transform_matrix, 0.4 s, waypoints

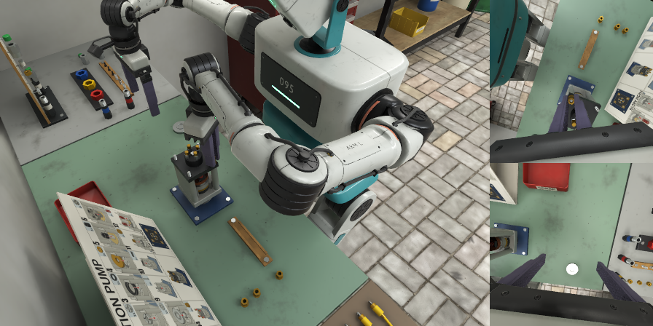R 378 -361 192, 0 0 -100, 4 -100 0, 128. L 330 -52 181, 0 0 -100, 85 53 0, 14. Base. Camera 574 458 815, -36 -54 -76, -82 57 -1
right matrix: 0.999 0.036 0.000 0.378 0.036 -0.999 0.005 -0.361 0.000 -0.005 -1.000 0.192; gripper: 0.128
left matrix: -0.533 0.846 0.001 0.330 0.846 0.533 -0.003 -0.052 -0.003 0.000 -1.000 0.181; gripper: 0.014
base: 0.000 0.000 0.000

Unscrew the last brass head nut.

left matrix: -0.924 0.382 0.003 0.330 0.382 0.924 -0.002 -0.052 -0.003 -0.001 -1.000 0.181; gripper: 0.000
